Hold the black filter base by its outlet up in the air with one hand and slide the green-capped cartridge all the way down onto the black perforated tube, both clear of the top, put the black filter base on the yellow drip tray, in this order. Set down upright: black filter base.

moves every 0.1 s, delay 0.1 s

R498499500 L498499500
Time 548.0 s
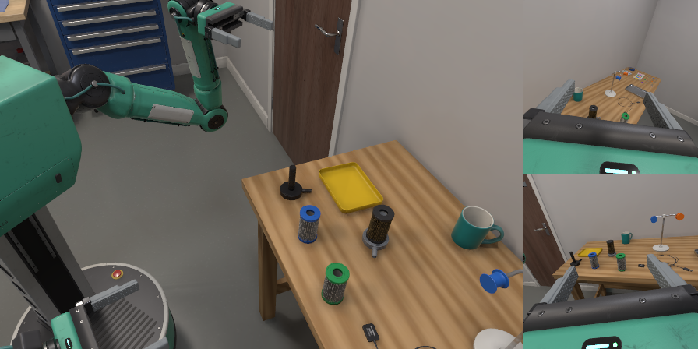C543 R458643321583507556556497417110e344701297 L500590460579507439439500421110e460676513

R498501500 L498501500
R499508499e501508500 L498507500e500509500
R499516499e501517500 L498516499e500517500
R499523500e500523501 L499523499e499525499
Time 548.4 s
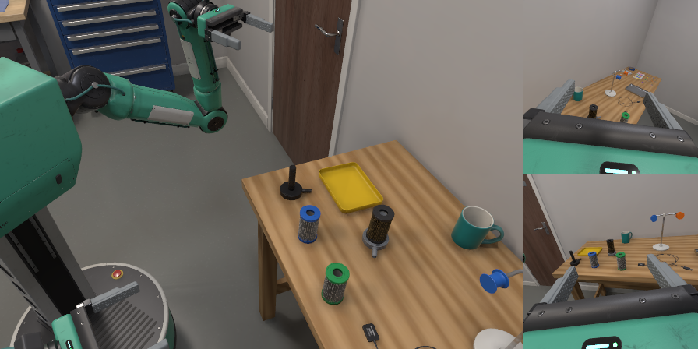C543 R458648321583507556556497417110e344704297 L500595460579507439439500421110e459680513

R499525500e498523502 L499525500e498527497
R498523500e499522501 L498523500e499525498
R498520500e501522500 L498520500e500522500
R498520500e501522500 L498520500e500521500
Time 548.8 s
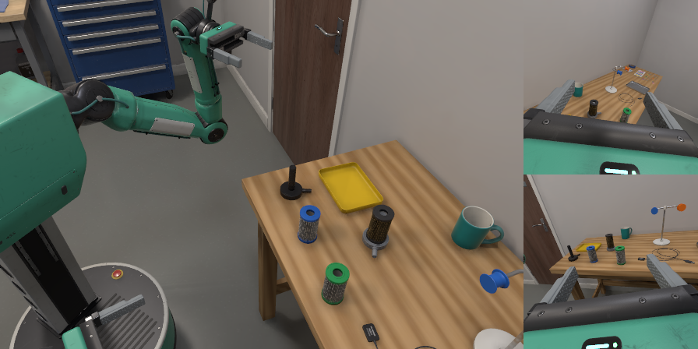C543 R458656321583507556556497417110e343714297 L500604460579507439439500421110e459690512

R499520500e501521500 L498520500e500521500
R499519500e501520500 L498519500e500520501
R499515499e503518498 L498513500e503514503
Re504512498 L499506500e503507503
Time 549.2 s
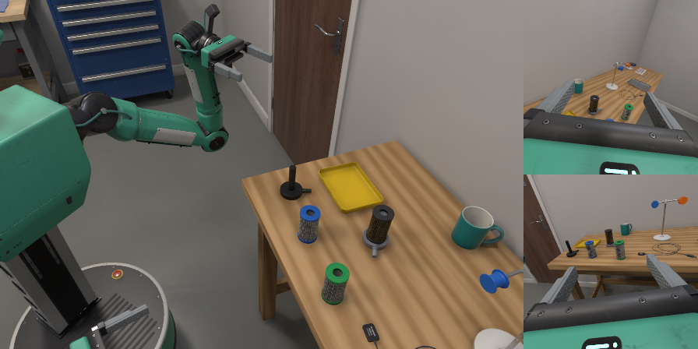C543 R458665321583507556556497417110e344722297 L500612460579507439439500421110e459698512

hold
hold
hold
L498500499
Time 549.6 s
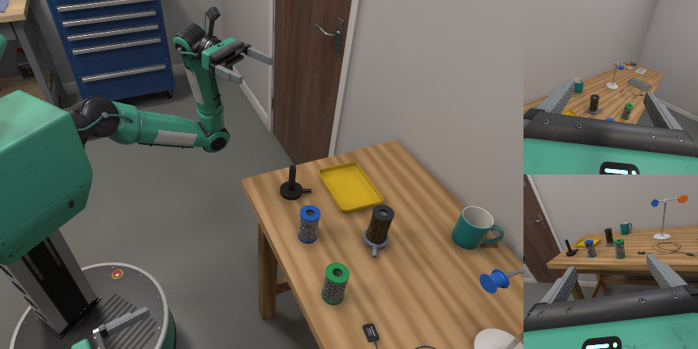C543 R458665321583507555556497417110e344723296 L500612460579507439439500421110e460698513

R500500501500500500475 L499501499500500500460
R508504506499500501500 L502509500502503501460
R518508511498501503500 L505520502505507502460
R528512517497501505500 L510532503507510503461
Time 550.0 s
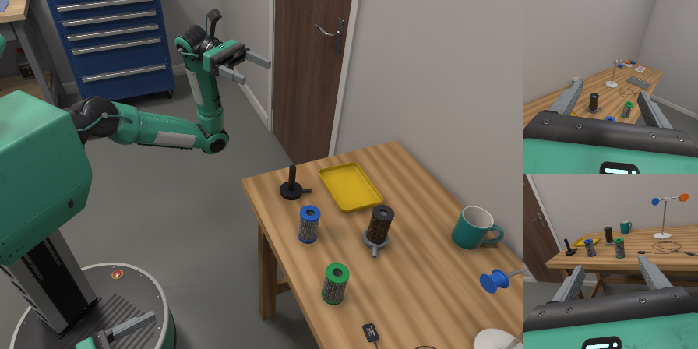C543 R464667324583511555555497417085e347723297 L502618460575511434434502425059e458701512

R535514521496501507500 L512539504508512504500
R539516523496501507500 L513543504510514505500
R540516524496502507500 L513544505510514505500
R541517524496502508500e537490514 L513545505510514505500e487514499
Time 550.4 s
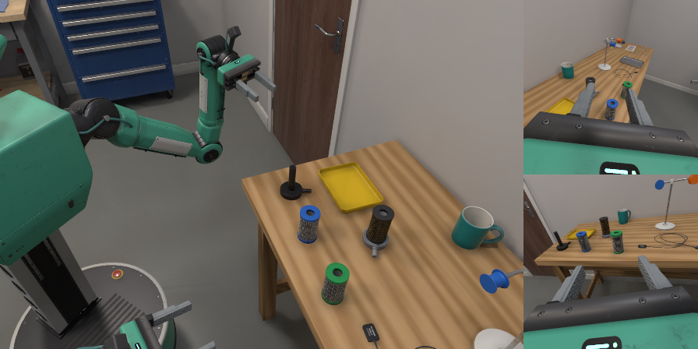C543 R481674334582522552554498416085e360719300 L508636462559525424420506440050e451710510

R541517524495502508500e538489516 L513545505510514505500e489511500
R541517524495502508500 L514545505511515505500e490507503
R540517524496502508500 L513545505511515505500e487500514
R540517524496502508500 L513545505510514505500e485495524
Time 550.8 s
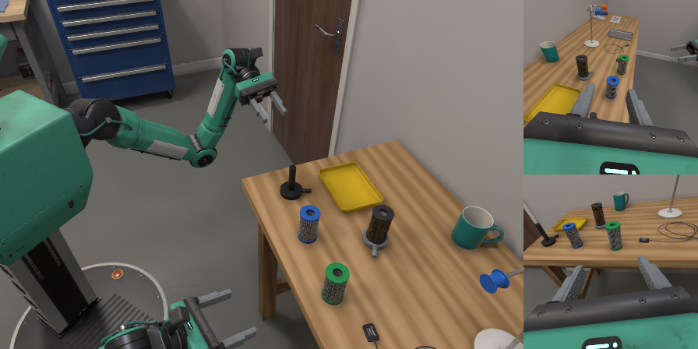C543 R497681343580534549553499415085e376714306 L514653464542539418410508457050e446713512

R540517524495501507500 L512544506510514505500e488492523
R541516524495501507500 L513544507510514505500e490485526
R541516523496502508500 L513543507510514505500e495482524
R539516522496502507500 L512543507510513505500e499482519
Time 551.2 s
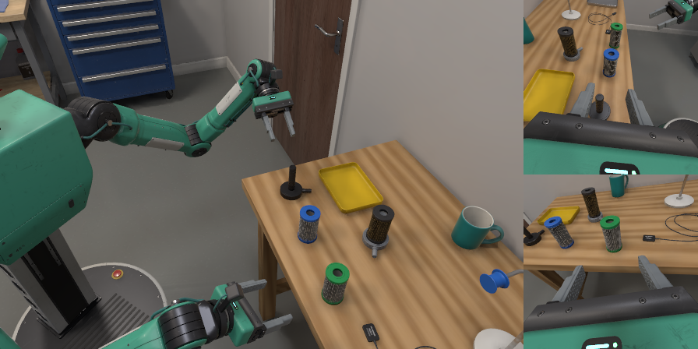C543 R514688353576546546552500414085e390706315 L520673467522553418403506478050e442708523

R536515521496502507500 L512540506510513504500e502478519
R531513518496502506500 L510535505509511503500e504478516
R526510516497502505500 L508529505507509503500
R521508512498501504500 L506522504505507502500
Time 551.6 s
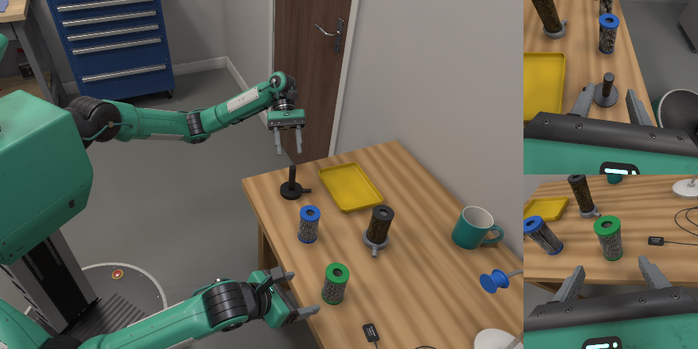C543 R530695362572555541550500413085e402696324 L525690469504564424400501496050e443701529

R515506508498501503500 L505516503504506502500e506487505
R508503504 L502509502503503501500e504489506
hold
hold
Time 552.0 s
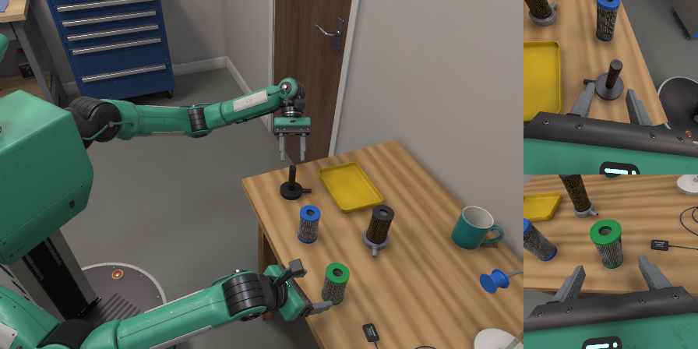C543 R533697363571557540549500413085e406692327 L526694470500567426400500501050e445697531

R498498500
hold
hold
R498498500
L497498499
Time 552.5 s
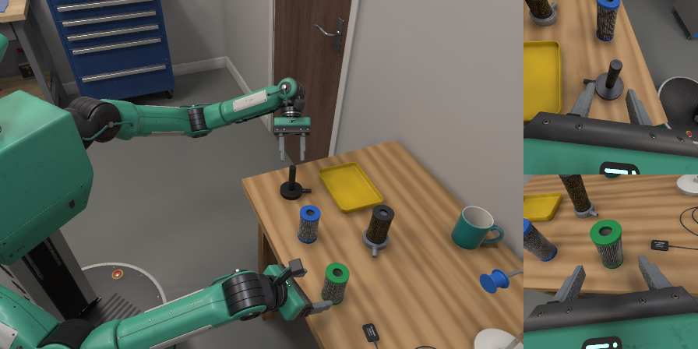C543 R533696363572557540549500413085e406693327 L526694470500567426400500500050e445697531

hold
hold
hold
L498501493
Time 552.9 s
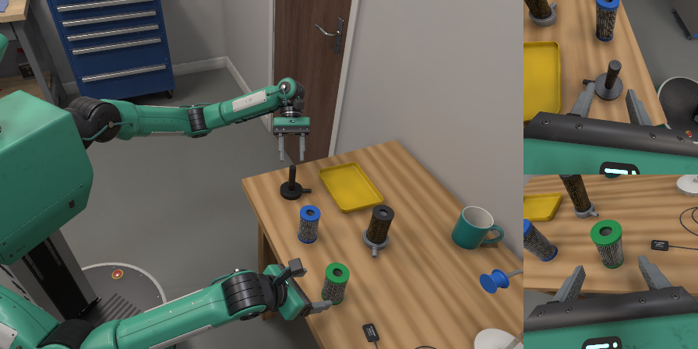C543 R533696363572557540549500413085e406693327 L526693470500567426400500500050e444697531

R498498500 L497504485
L498506479
L498506477
L498505479
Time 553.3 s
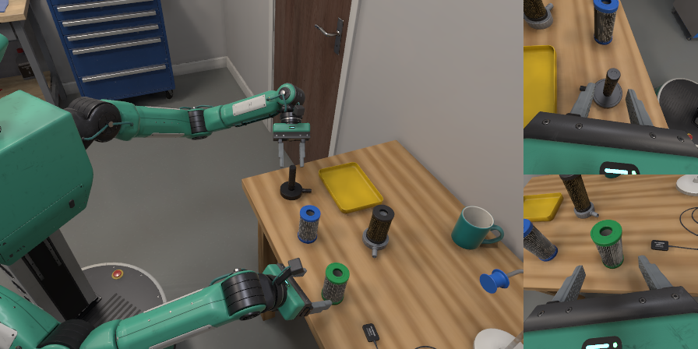C543 R533696363572557540549500413085e406693327 L525696462500567426400500500050e445699529

L498504482
L499502487
L499501491
L499499495
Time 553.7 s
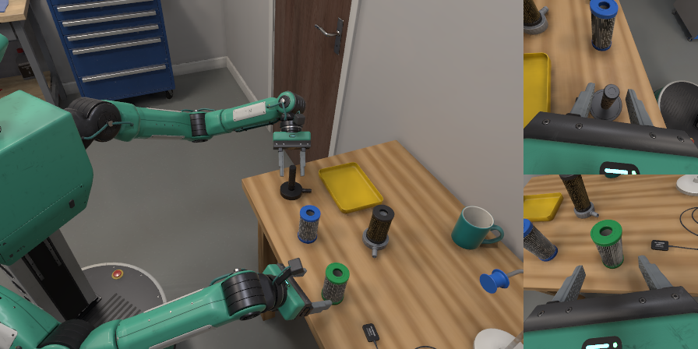C543 R533696363572557540549500413085e406693327 L525698457500567426400500500050e446700527

hold
hold
L498499500500500500460
L498499500500500500460
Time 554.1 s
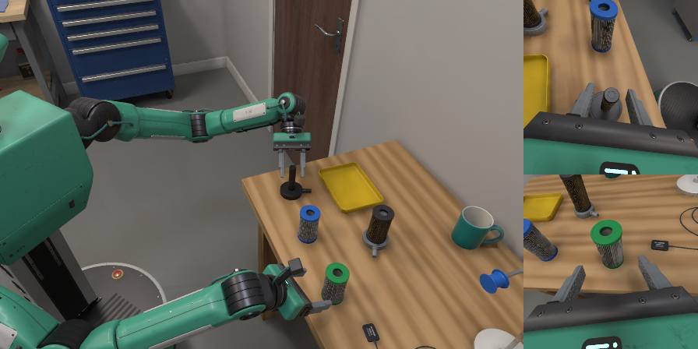C543 R533696363572557540549500413085e406693327 L525698456500567426400500500049e446700527

L499499500500500500460
L499499500500500500473
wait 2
L498498500
L499495499500498500500
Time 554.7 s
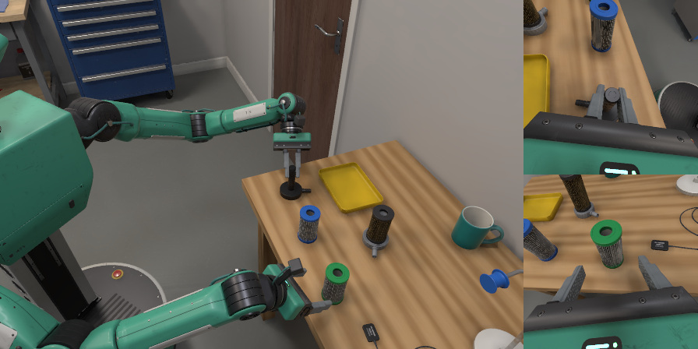C543 R533696363572557540549500413085e406693327 L525698456500567426400500500020e446700527

L500492499500495500500
L500492500500490500500
L500494500500485500500
L501495500500482500500e488510501
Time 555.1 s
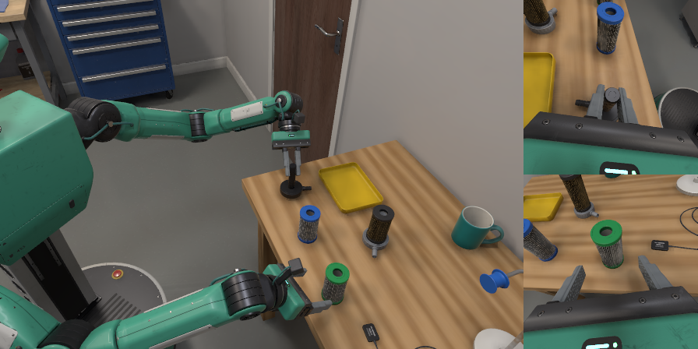C543 R533696363572557540549500413085e406693327 L526696456510567426401500487020e444701528

L502496500500481500500
L502498499500481500500
L501498500500482499500
L501498501500482499500
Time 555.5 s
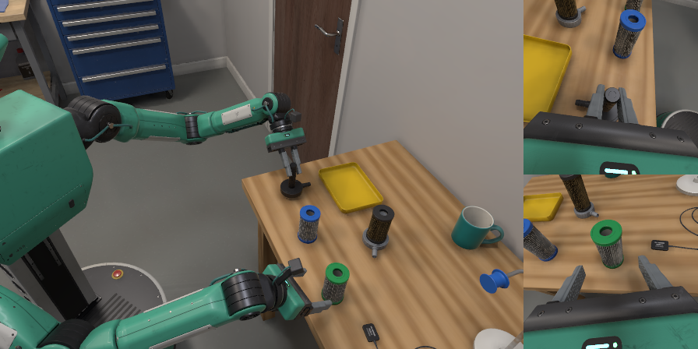C543 R533696363572557540549500413085e406692327 L527695456529567432408500461020e439705529

L501498501500482500500
L501498501500481500500
L501498501500481500500
L500499501500481500500
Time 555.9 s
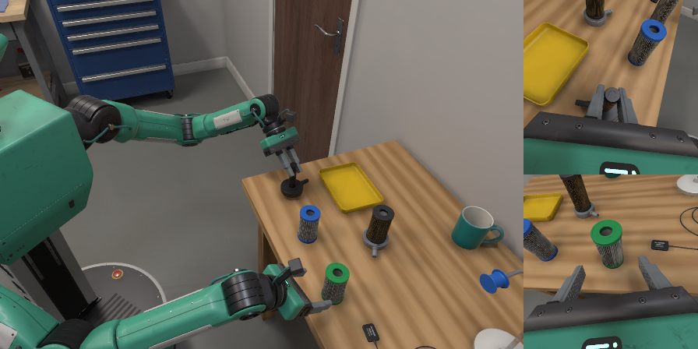C543 R533696363572557540549500413085e406692327 L528695457548567444424500435020e435707529

L500498501500482500500
L500499502500482500500e499507494
L500499502500481500500
L500499502500481499500
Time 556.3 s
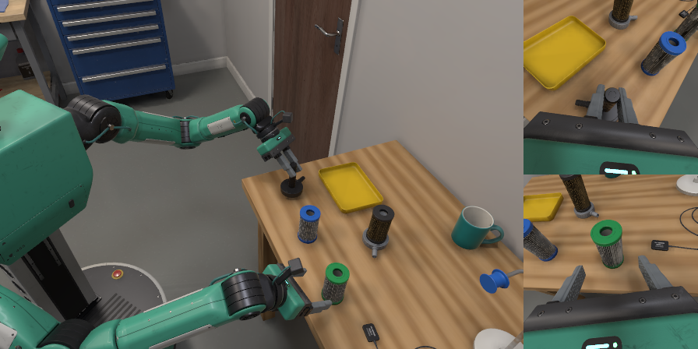C543 R533696363572557540549500413085e406692327 L529695457562567459445499417020e434710528

L500499502501482500500
L500499502500482500500
L499499502500481500500
L499499502500481500500
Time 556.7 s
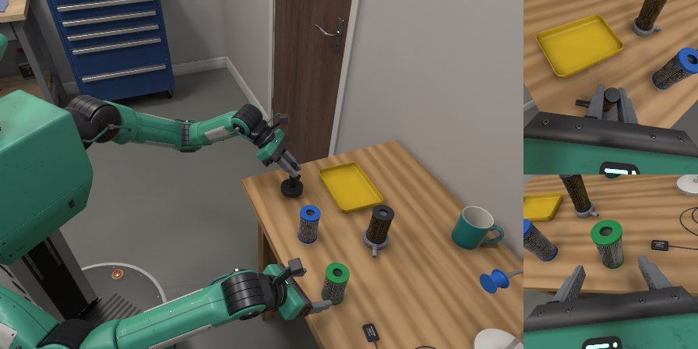C543 R533696363572557540549500413085e406692327 L529695458570567474465500406020e436711525

L499499503500481500500
L498499502500482500500
L498500502500482500500e512497494
L498500502500483500500e514488501
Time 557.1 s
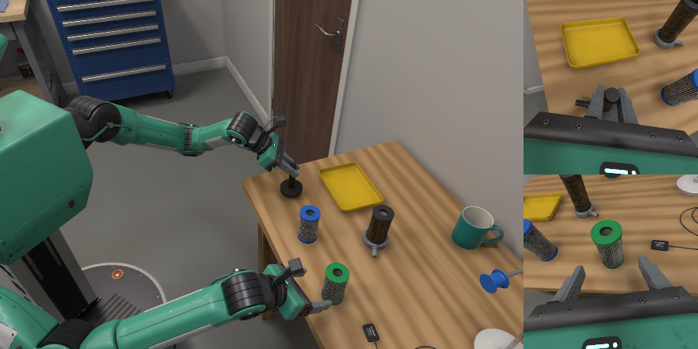C543 R533696363572557540549500413085e406692327 L529695459574567494492499400020e440712521

L498500502501484500500e514485504
L498501502500487500500e512486503
L498502501500490500500e508490502
L499503501e504492503
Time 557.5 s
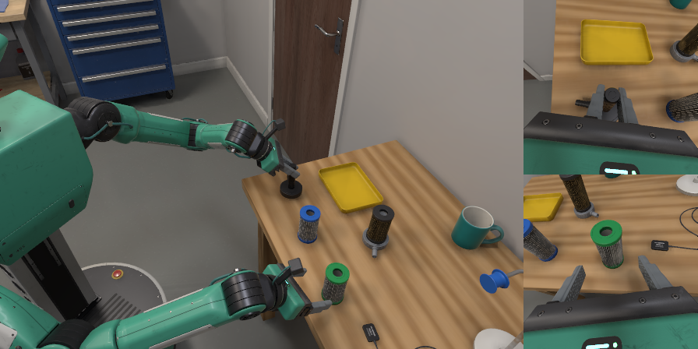C543 R533696363572557540549500413085e406692327 L529697460573567509512500401020e444706523

L499503500500498500530e502493505
Le501496504
hold
hold
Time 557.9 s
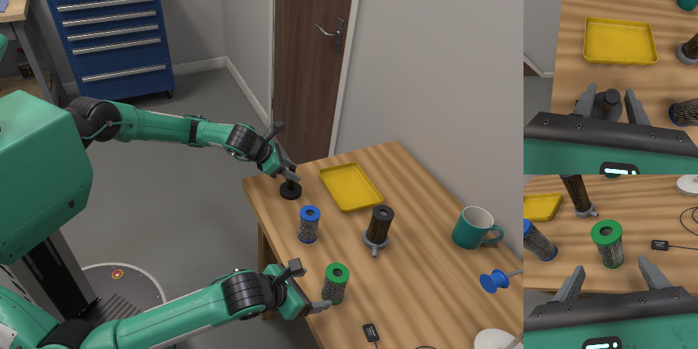C543 R533696363572557540549500413085e406692327 L529698460573567510513500401050e445704525

L497499500
L488499499e498492509
L480499497500502499500e495484518
L478499498500508499500e487485523
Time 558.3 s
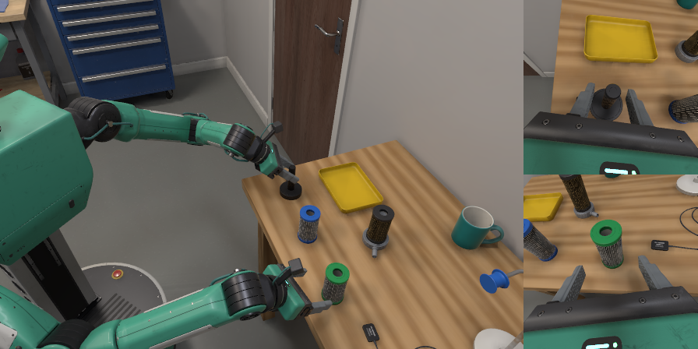C543 R533696363572557540549500413085e406692327 L524698460574567508511500401050e444701528

L482501501500514500500e479490523
L489501503500517500500
L495501503500518500500
L498502504500519500500
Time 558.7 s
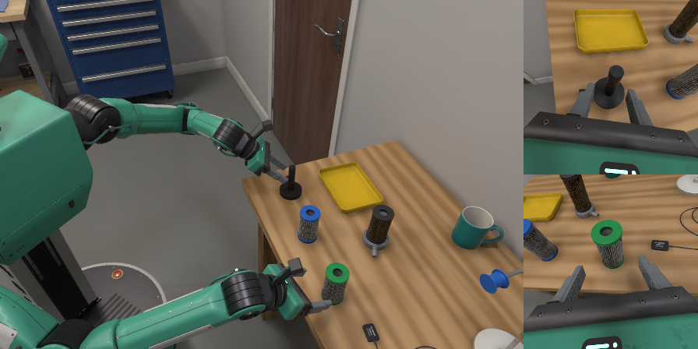C543 R533696363572557540549500413085e406692327 L520699461574567490486500401050e434698538

L500502505500519500500
L501501505500519499500
L502501505500519499500e483497510
L502501505499518499500e486495509
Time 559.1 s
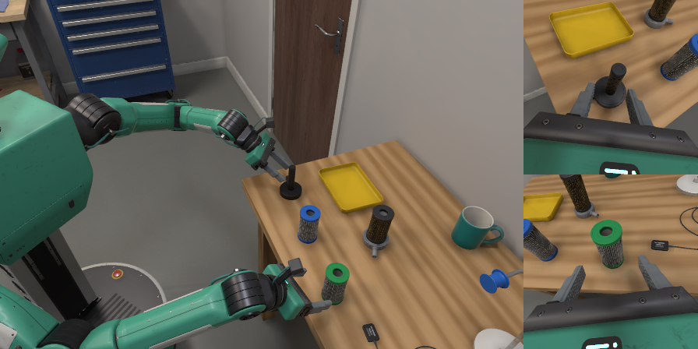C543 R533696363572557540549500413085e406692327 L521700463568566470460500409050e425698542

L501501505499518500500
L501501506500518500500
L501501506500519499500
L501501506500519499500
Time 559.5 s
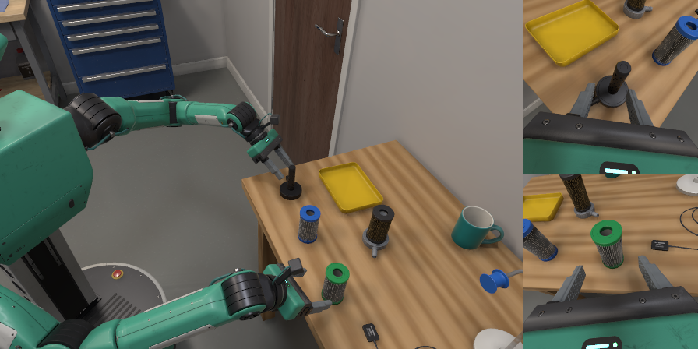C543 R533696363572557540549500413085e406692327 L522701465560566454440499420050e421696545

L501502506500519500500
L501501506500519500500
L501501506499518499500
L500501506499518499500
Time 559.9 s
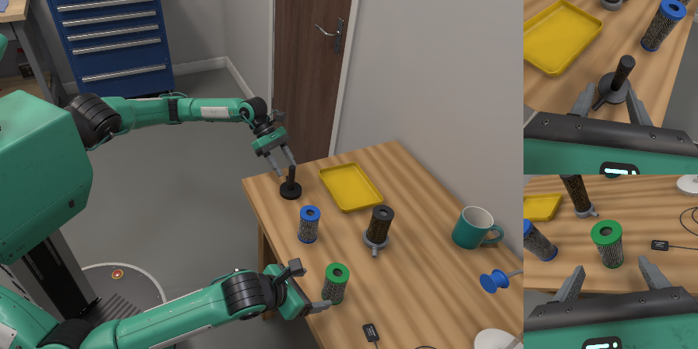C543 R533696363572557540549500413085e406692327 L523702468545565439421499439050e421694546

L500502506500519500500
L500501506500519500500
L500501507500518499500
L499501507500518499500
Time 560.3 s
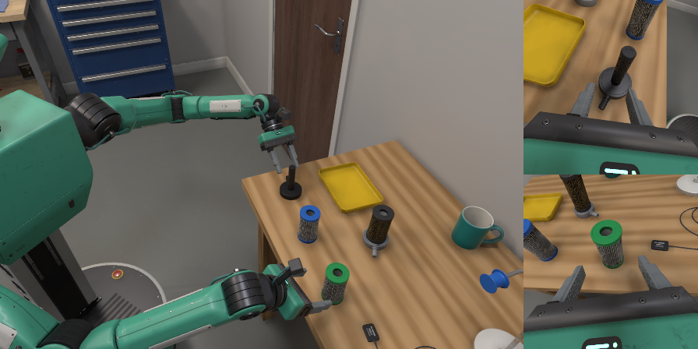C543 R533696363572557540549500413085e406692327 L524703471526565428406500466050e426692545

L499501507500517500482
L499500506500515500500
L499500505500513499500
L499500504500510499500
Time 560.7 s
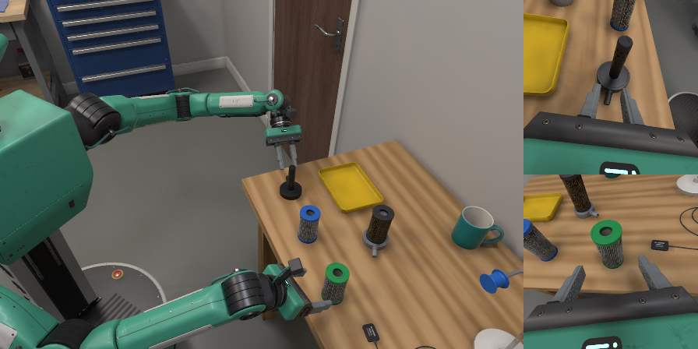C543 R533696363572557540549500413085e406692327 L524704473512564424401500484032e431689544

L499499503500507500500
L498499502500504500500
hold
hold
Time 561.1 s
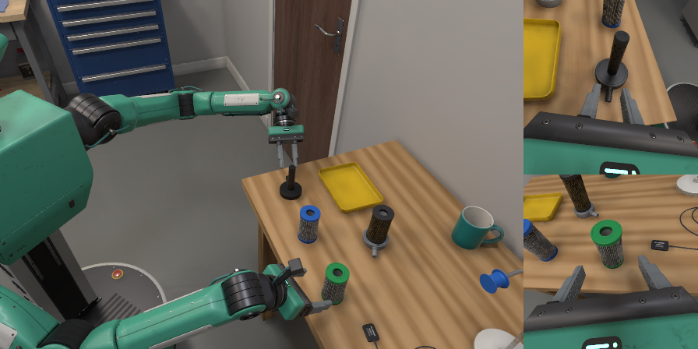C543 R533696363572557540549500413085e406692327 L524704475507564424400500491032e433688544

hold
R503502502 L499502498
R508506505 L499506497500499500500
R513509509 L498510496
R515510510 L498511496
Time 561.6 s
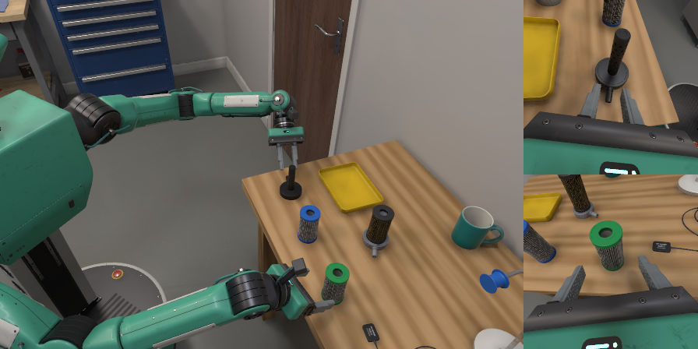C543 R537699365571557540549500413085e408690330 L524707474507564424400500490032e432689544

R516510511 L498510496
R517510509500500500500 L499509496
R515510509 L499509496
R513508508 L499508497
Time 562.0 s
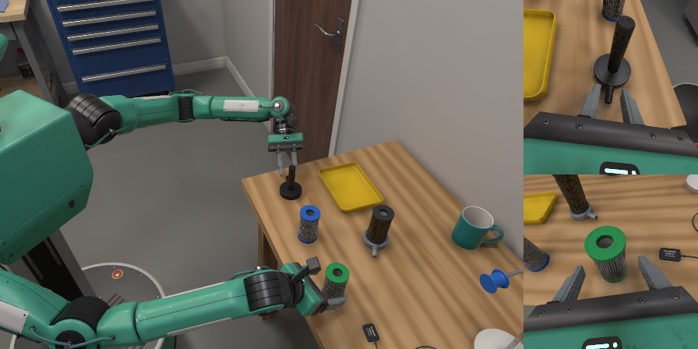C543 R545704370571557541550500413085e413684338 L524712472507564424400500490032e432690543

R510507507 L498506497
R508504505 L498504497
R505503503 L499503498
R503501503 L499502499
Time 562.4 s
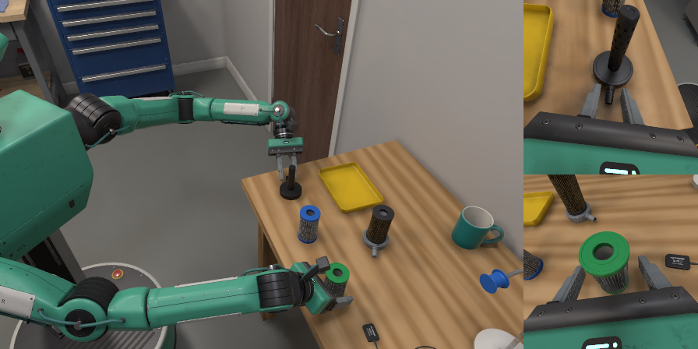C543 R548706372571557541549500413085e416678344 L524714471507564424400500490032e432691543

hold
hold
hold
R497499499500500500460 L499498500500499500468
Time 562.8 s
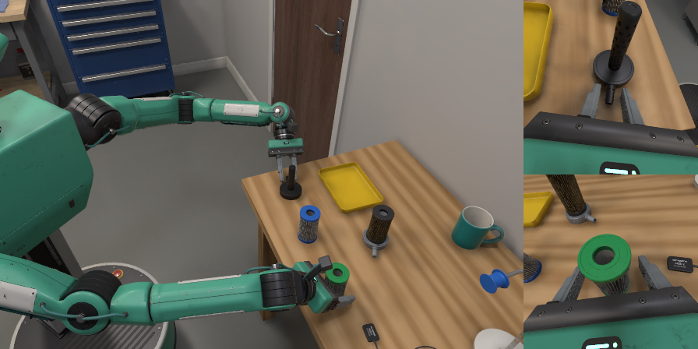C543 R549707372571557540549500413083e416677346 L524715471507564424400500490032e432691543

R497499500500500500460 L499499500
R498498500500500500460
R498498500500500500460
R498498500500500500490
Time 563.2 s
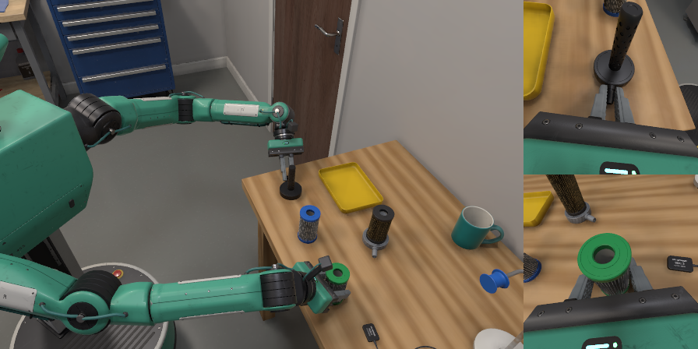C543 R549707373571558540549500413051e417676346 L524715471508564424401500489013e432691543

R497498499500500500490
R497498499500500500490
hold
hold
